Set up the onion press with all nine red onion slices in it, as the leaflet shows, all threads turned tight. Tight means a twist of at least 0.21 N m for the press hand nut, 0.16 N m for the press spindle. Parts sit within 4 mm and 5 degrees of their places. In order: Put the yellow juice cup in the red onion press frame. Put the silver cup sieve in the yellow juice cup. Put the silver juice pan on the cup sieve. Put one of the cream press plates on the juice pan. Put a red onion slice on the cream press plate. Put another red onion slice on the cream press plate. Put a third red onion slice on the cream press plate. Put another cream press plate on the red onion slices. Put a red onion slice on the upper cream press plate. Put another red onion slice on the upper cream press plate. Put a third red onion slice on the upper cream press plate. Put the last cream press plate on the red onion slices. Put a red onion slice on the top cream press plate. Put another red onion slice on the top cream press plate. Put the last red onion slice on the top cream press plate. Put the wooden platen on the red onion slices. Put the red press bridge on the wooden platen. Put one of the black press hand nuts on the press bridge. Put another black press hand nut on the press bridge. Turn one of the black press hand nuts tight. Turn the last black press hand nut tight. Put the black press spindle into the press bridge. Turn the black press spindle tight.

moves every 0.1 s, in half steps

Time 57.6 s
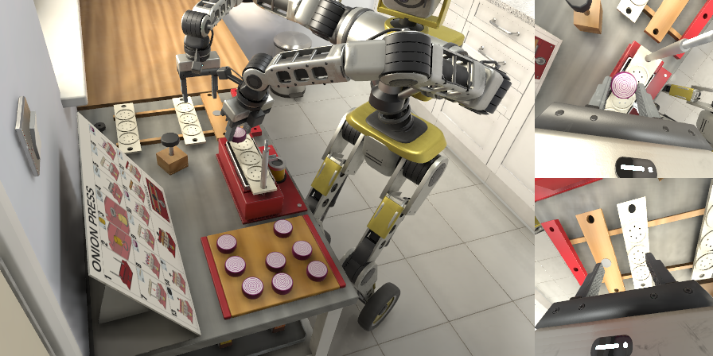C542 R458676523501600500405501468072e489617588 L490667471479594527578500563043e562589428

R441538544500502502500 L517552544500500500500
R461526530 L505546513
R480512514 L502530500
R494504503 Le498512492
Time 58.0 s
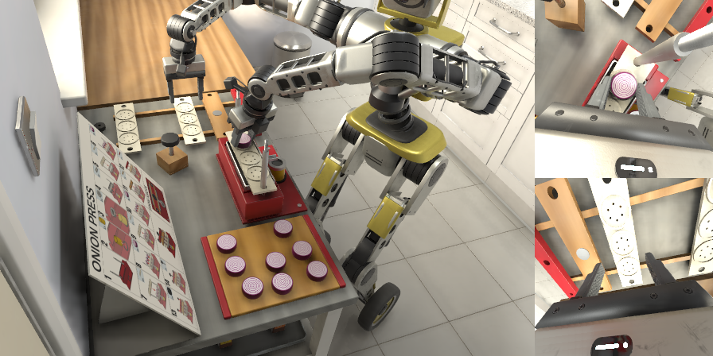C542 R449682530500600500405500469072e489618589 L492677477479594526578500563043e559591431

hold
L500500500
hold
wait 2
L500500500500500500515
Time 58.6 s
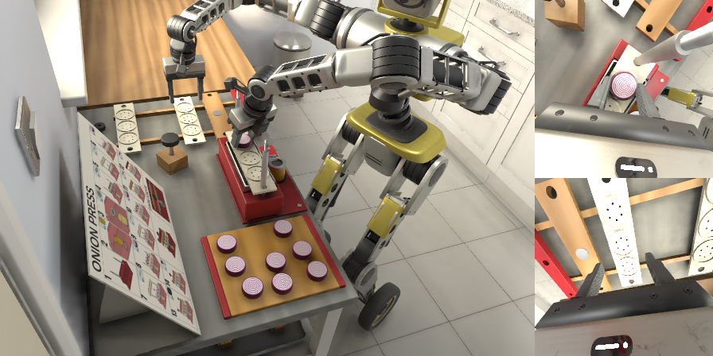C542 R448683530500600500405500469072e489619589 L492677477479594527578500563043e560592430

hold
hold
hold
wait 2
R500534500 L502468498
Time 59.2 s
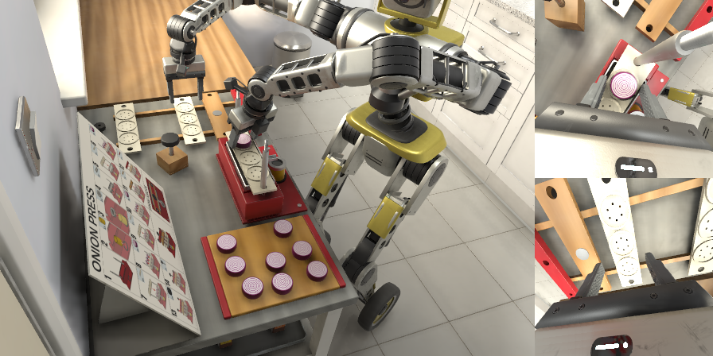C542 R448683530500600500405500469072e489619589 L492677477479594527578500563058e560592430

R500568500 L509440492500498500500
R500572500 L540452464498492498500
R500558500500500500500 L575480435495486495500
R500532498 L593498421495482493500
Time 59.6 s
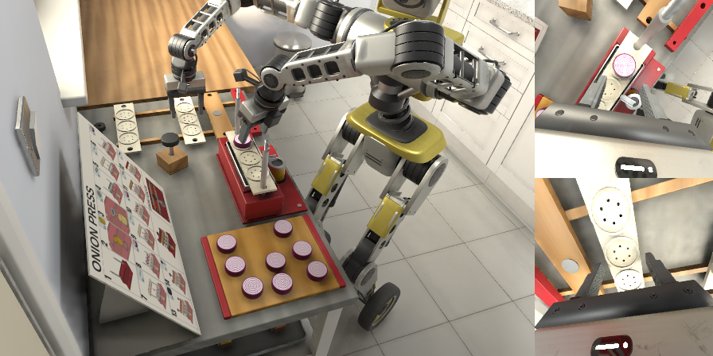C542 R448697530500600500405500469072e487619586 L501668469479595523574500567058e568582424

L594506419495482493500e570452462
R500500500 L587512414495482493500e566460465
L580518407495482493500e562474463
L560524399495482493500
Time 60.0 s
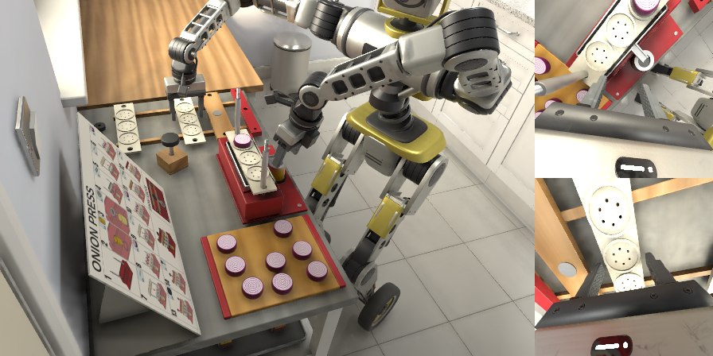C542 R448698530500600500405500469072e487619586 L520670449480597517564500577058e583574415

L538530393495484493500e544526443
L507536391495486493500e533564426
R500500500 L484542395497486494500e517586429
L478538421497490494500e507576450
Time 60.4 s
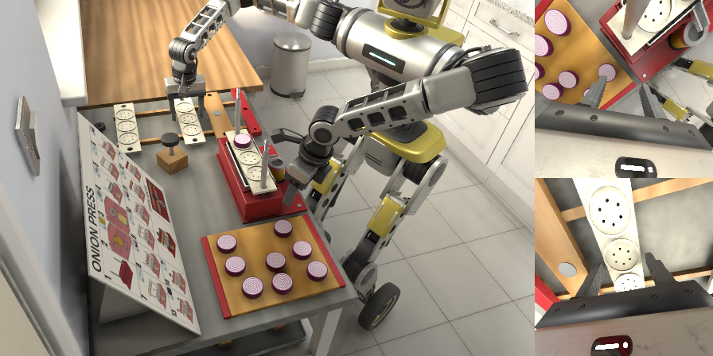C542 R448698530500600500405500469072e487619586 L523678426483598512554499584058e591586401

L484530450497494496500e501554471
L491518477
hold
L500500500
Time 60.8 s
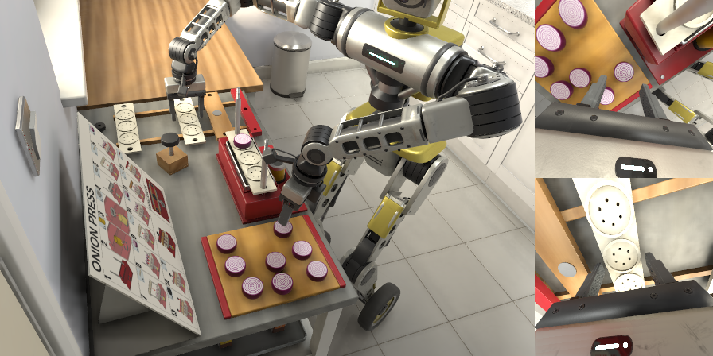C542 R448698530500600500405500469072e487619586 L521682419484598510552500585058e591593397

hold
hold
hold
R500500500500500500480 L494520503e493520495
L493542505e488542490
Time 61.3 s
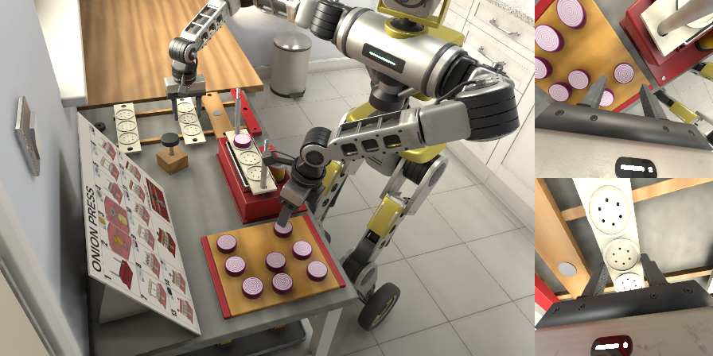C542 R448698530500600500405500469057e487619586 L520685419484598510552500585058e590595397

L493552505
L491550504e483538497
L491544504e491540494
L494536503e493534495
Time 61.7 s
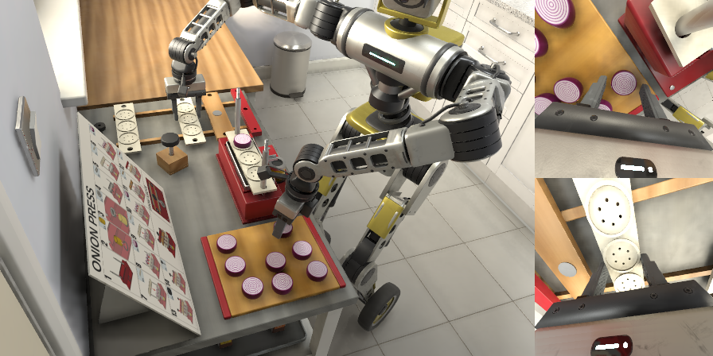C542 R448698530500600500405500469057e487619586 L519695420484598510552499585058e587604396

L496520503
L498506502
hold
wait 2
L500500500500498500483
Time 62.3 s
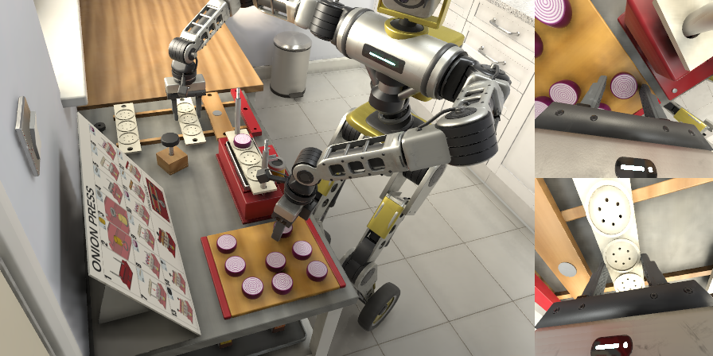C542 R448698530500600500405500469057e487619586 L518697421484598510552500585058e586606396

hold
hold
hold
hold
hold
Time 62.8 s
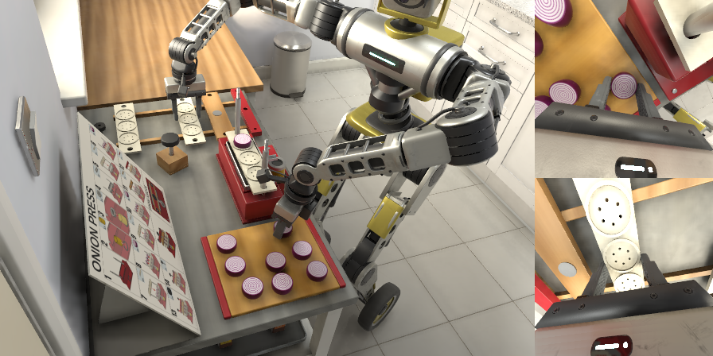C542 R448698530500600500405500469057e487619586 L518697421484598510551500586044e586606396

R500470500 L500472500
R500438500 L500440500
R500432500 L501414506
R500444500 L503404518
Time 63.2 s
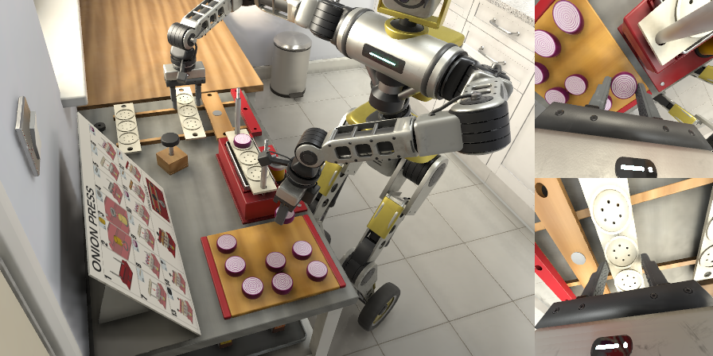C542 R448686530500600500405500469058e489619588 L519683422484598510551500586044e589600396

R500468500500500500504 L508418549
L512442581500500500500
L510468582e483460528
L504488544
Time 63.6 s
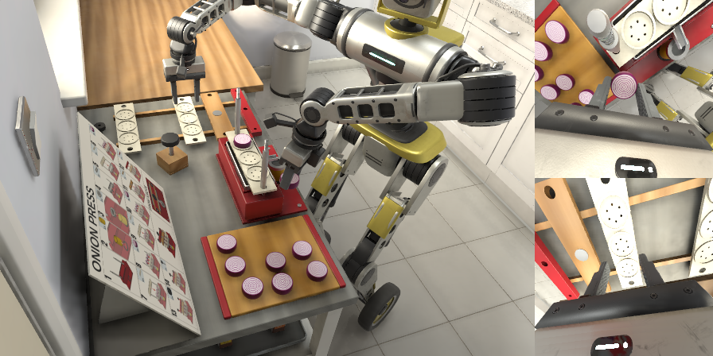C542 R448684530500600500405500469052e489619589 L521672437484598509551500586044e589590400

hold
hold
R500496500500500500520 L496472511
R500492500 L490448531
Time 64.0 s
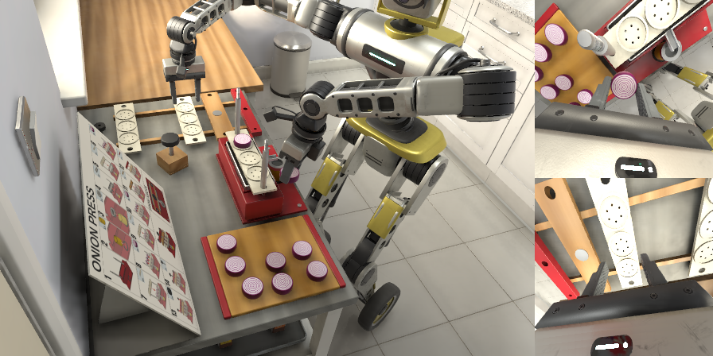C542 R448683530500600500405500469071e489619589 L520667439483598510551500586044e589588401

L475458562
L460482589
L438500588
L420514573
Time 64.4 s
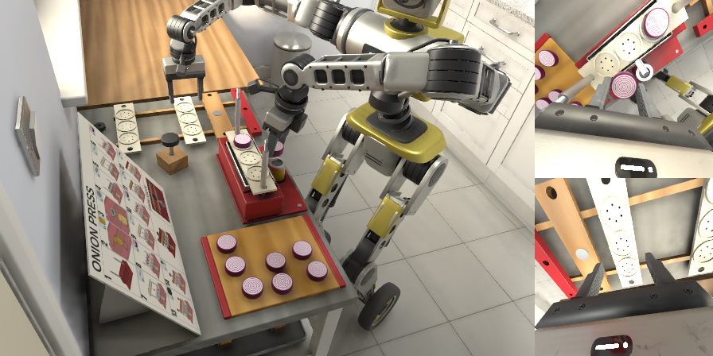C542 R448683530500600500405500469072e489619589 L509664456484598510551500586044e577586411

L420536550e426532559
L430552530e440542546
L460556512
L486550501
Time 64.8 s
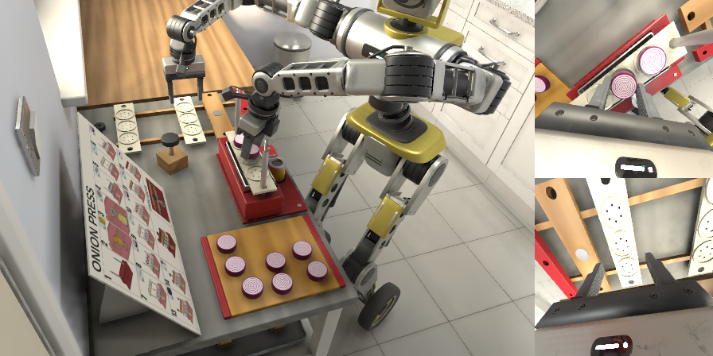C542 R448683530500600500405500469072e489619589 L497675462484598510551500586044e564594421

L498528498
hold
L502502498
hold
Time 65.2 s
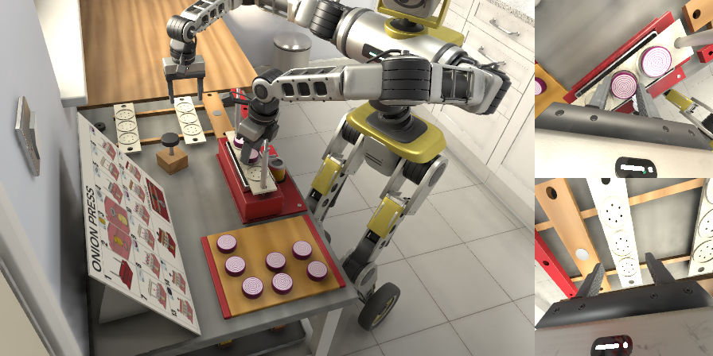C542 R448683530500600500405500469072e489619589 L497677462484598510551500586044e563596421

hold
L500500500
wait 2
L500500500500500500514
hold
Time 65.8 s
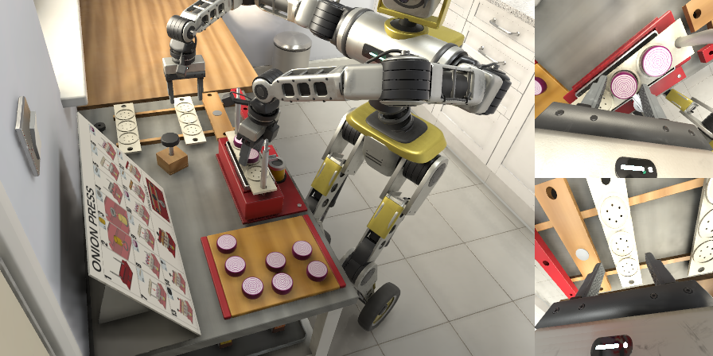C542 R448683530500600500405500469072e489619589 L497677462484598510551500586058e563596421

hold
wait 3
R500534502 L500468500
R500568502 L510444498498504498500
R500572502 L550464486494520491500
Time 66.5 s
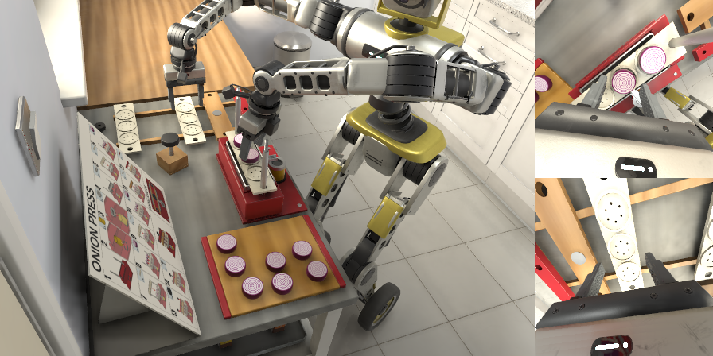C542 R449690530500600500405500469072e489619588 L498671462484598509552500585058e565593420

R500558500 L593500474489536486500
R500532498 L608522459484544483500
R500508500500498500500 L603532445482548481500
R500500500 L583534423480552481500e533496469
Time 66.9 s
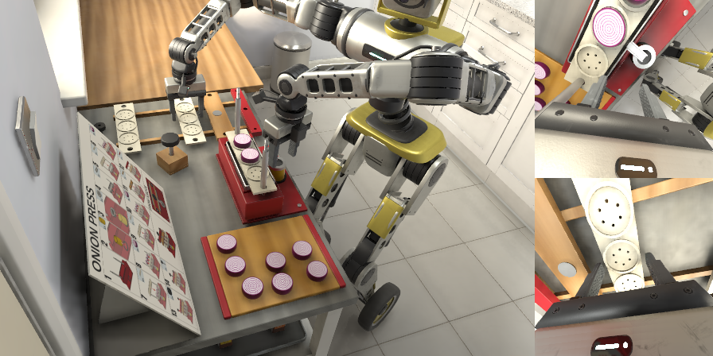C542 R448698530500600500405500468072e487620586 L520674453498600501576501565058e573590412

L562532400476556482500
L541526386473558485500
L524522381473556489500
L510518382474550493500
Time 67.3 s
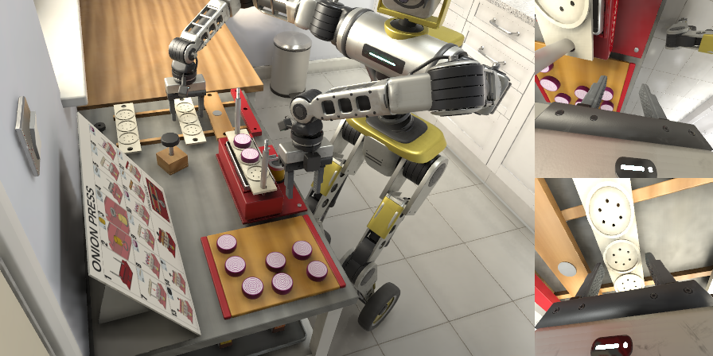C542 R448698530500600500405500468072e487620586 L529680429505598481596500526058e580590406

L503514391475544495500
L500510418481534498500
L498506447487524498500
L497502474494512499500
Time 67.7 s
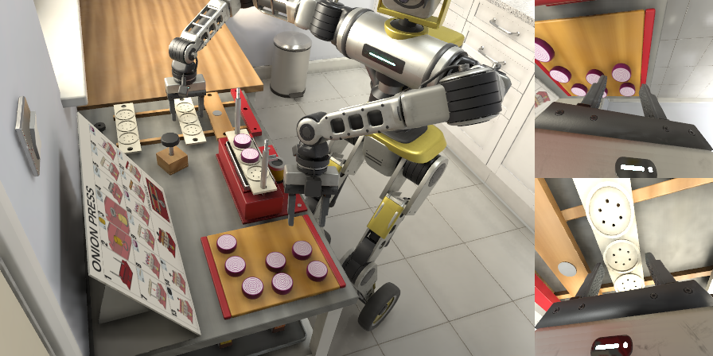C542 R448698530500600500405500468072e487620586 L530682410500594467600500500058e584591402

L498500492
hold
hold
hold
R500500500500500500480 L499520494e502526487
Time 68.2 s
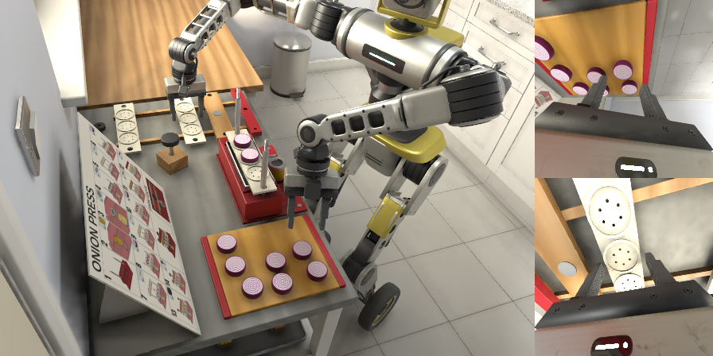C542 R448698530500600500405500468072e487620586 L530682409500594466600500498058e584591402

L497540486e500548480
L499550482e499546482
L499548482e501544484
L499542484e501546485
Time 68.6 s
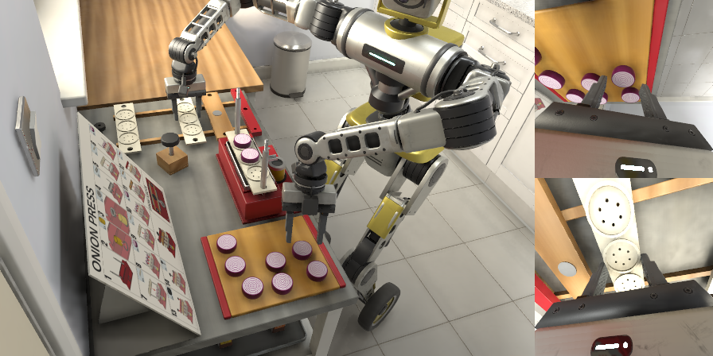C542 R448698530500600500405500468057e487620586 L529692406500594466600500499058e584602398

L500534488e502536489
L499518494e501516496
L500506498
hold
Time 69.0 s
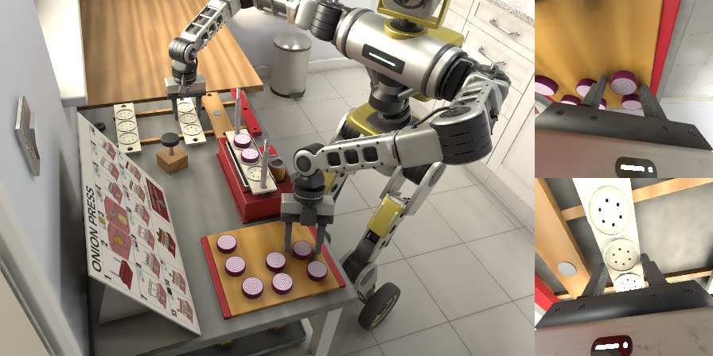C542 R448698530500600500405500468057e487620586 L529697404500594466600500499058e584607397

hold
hold
L500500500500500502484
hold
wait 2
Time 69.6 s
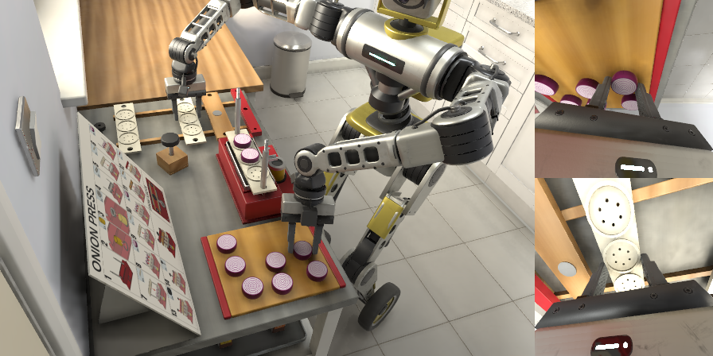C542 R448698530500600500405500468057e487620586 L529697404499594466600500499044e585606396

hold
hold
R500468500 L499468506500502500500
R500438500 L498438519500504500500
R502432502 L496432554498510500500
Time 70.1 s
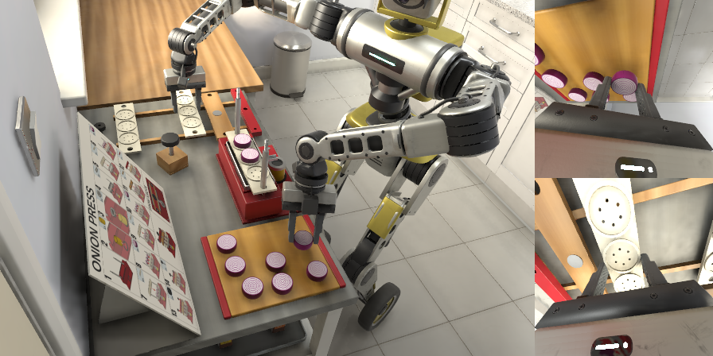C542 R449689530500600500405500468057e488620588 L529688407498594466600501496044e586603397

R500444502 L491442591500516498500
R498468500 L487450611500518498500
L485454613500520500500
L479456612500522500500e453470552
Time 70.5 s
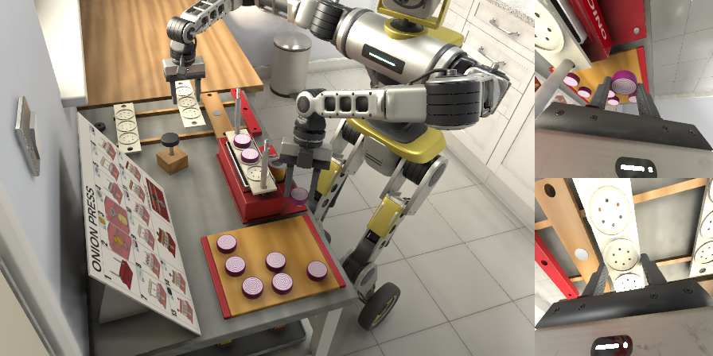C542 R448684530500600500405500468057e489619589 L526677431493594466598500481044e579595404

L467456604500522500500e450472559
L441458583500520500500
L417466557500518500500
L407490526502514500500
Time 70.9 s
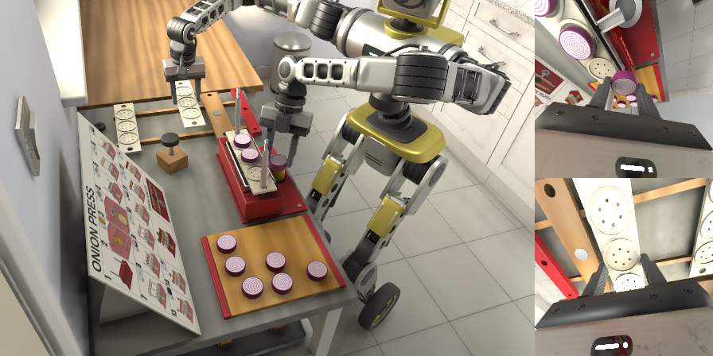C542 R448684530500600500405500468057e489619589 L511669448489594467594500467044e567592417

L413516503502510500500
L446538494
L483546497
L500530498
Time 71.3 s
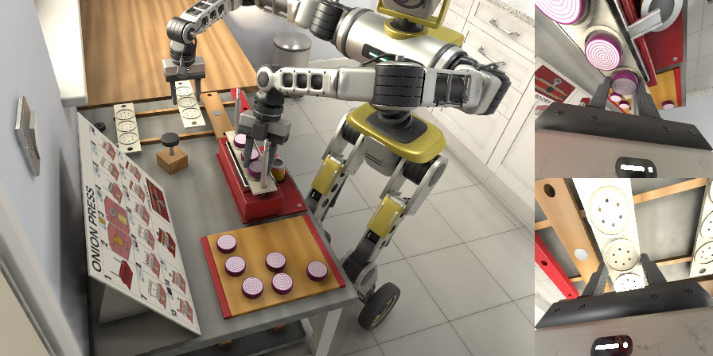C542 R448684530500600500405500468057e489619589 L502676448488594468593500464044e561599422

hold
hold
L500500498
hold
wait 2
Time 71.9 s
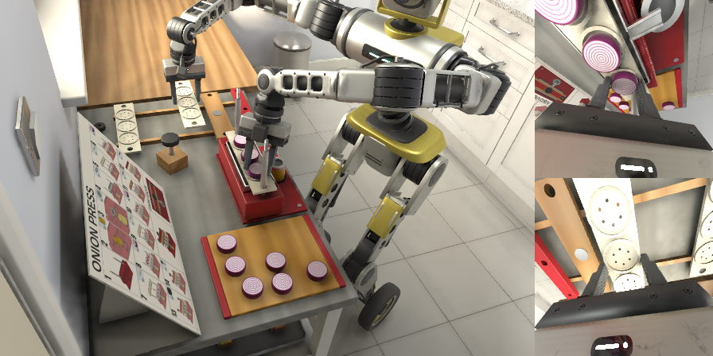C542 R448684530500600500405500468057e489619589 L502677447488594468593500464044e561600422

L500500500500500500514
hold
hold
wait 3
R508478478 L500470500
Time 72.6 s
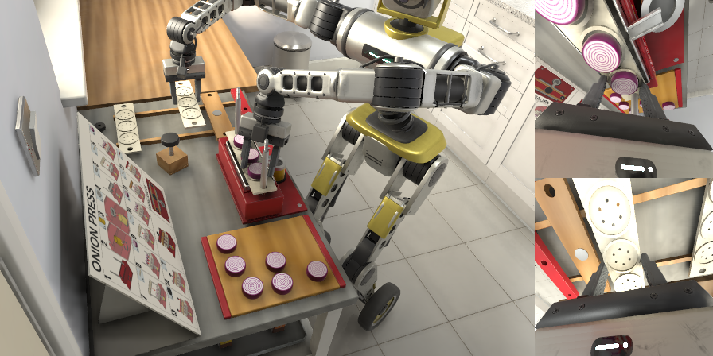C542 R448684530500600500405500468057e489619589 L502677447488594468593500464058e561600422

R518456454 L508444498500498500500
R524436436 L546456487508488498500
R528426425 L587484477515478495500
R533422418 L601506464519470494500
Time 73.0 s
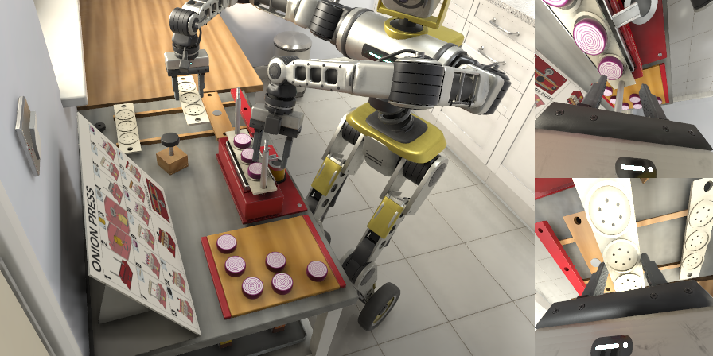C542 R452673519500600500405500468057e484615582 L509669446490595471595501470058e568594415

R533422420 L595520453524464495500e575502424
R536424422 L568528432530456496500
R541426419 L538528413534450497500
R548432419500498500500e483454434 L512530402535448499500
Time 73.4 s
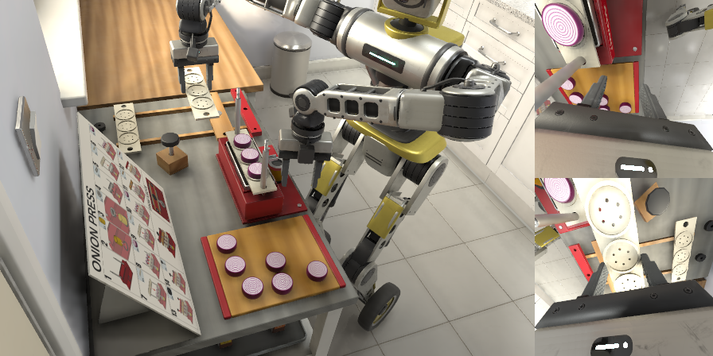C542 R462654499500600500405500468057e479606569 L527674430499600493600501505058e586599398

R554436422e489452433 L490526398533450504500
R563442425e495452432 L476524399530452508500
R571450425 L468522400529454511500
R580456427 L467520405527456513500
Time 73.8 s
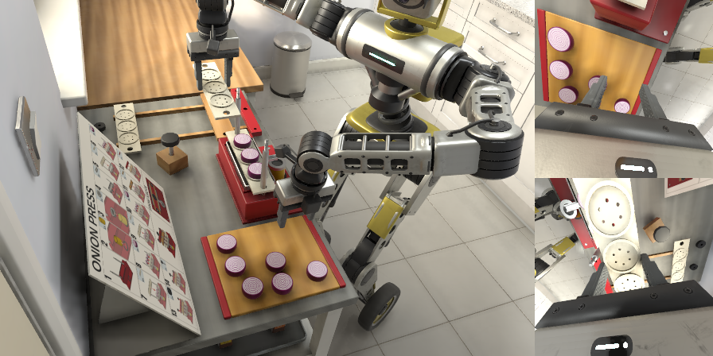C542 R475641482500600501405500468057e477596553 L522679408493598516591500541058e596610390

R584464431 L471518414523460514500
R585474433 L477514435514470511500
R578488440500498498500e513470432 L483508456508480509500
R550516464 L492504479505490505500
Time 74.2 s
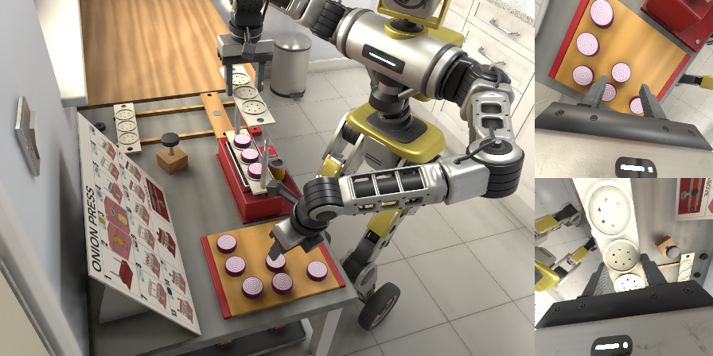C542 R494635467500600501406500467057e479588537 L517682393479594526579500562058e599617389

R516542487
R500554500
R498550502
R500544500
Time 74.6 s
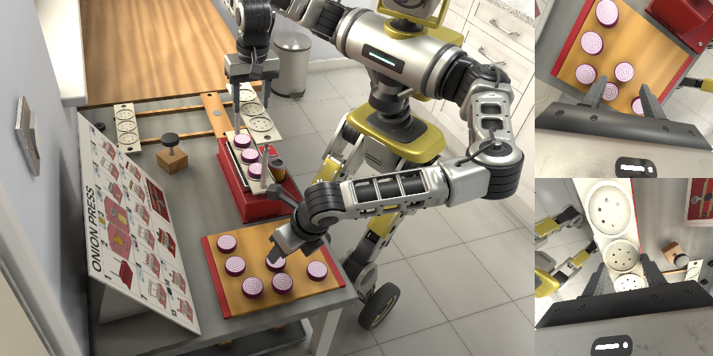C542 R496645465500600500406500467057e478592535 L517682392478594527578500563058e599617389

R500536500
R498522500
hold
hold
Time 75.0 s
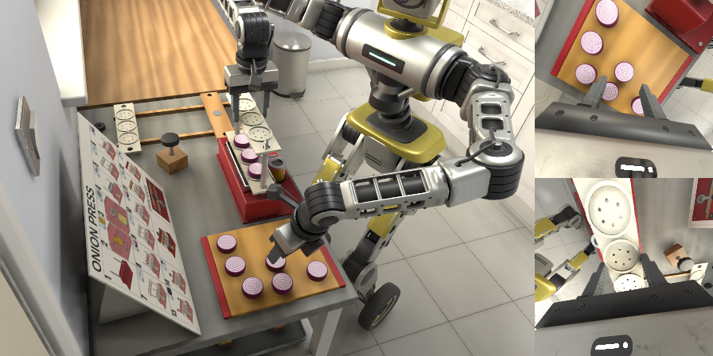C542 R496651465500600501406500467057e477594535 L517682392478594527578500563058e599617389

hold
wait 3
R500500500498500500500 L495520505
R500502500 L490540512
R500508500 L489548514
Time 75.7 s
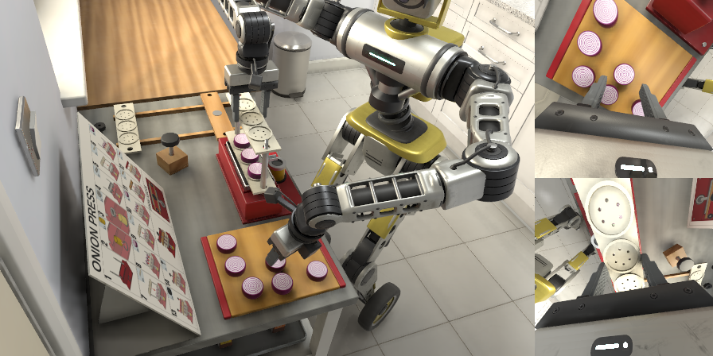C542 R496651465500600500406500467057e477594535 L516687394478594527578500563058e598619389

R500512500 L491548514
R500512500 L490542512
R500512500 L492534510
L497520505
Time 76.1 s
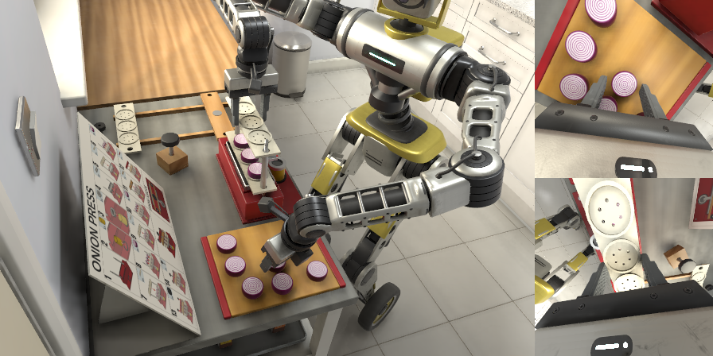C542 R496654465500600500406500467057e476595535 L514696396478594527578500563058e594624390

hold
hold
hold
hold
R500528500 L498500500500500498484
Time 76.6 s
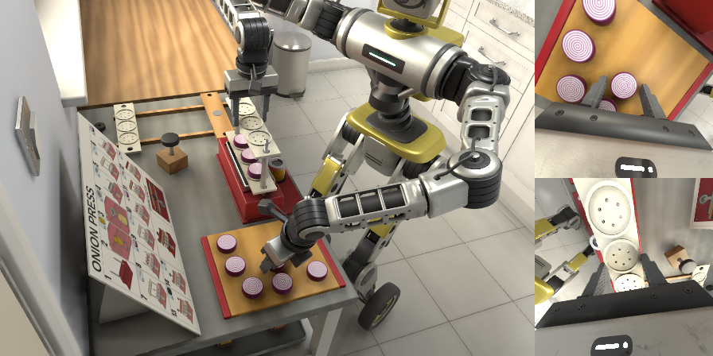C542 R496654465500600500406500467057e476595535 L514697396478594527578500563058e594624390

R500556500e495516495
R500570500 L500500500500500500500
R502570500
R500564500
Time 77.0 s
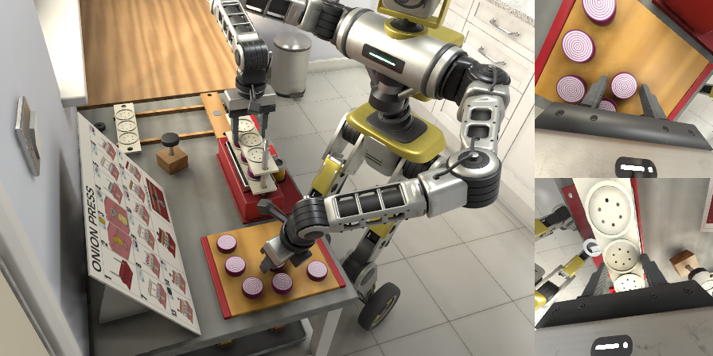C542 R496666465500600500406500467057e475601533 L514697396479594527578500563058e594624390

R500550500
R500528500
hold
hold
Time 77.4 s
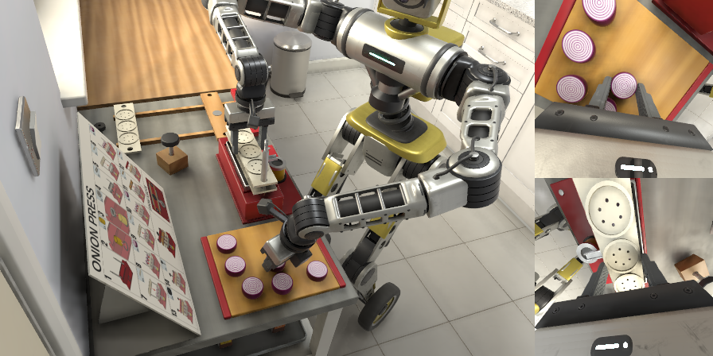C542 R496675465500600500406500467057e474604532 L514697396479594527578500563043e594624390

hold
hold
R500500500500500500515
hold
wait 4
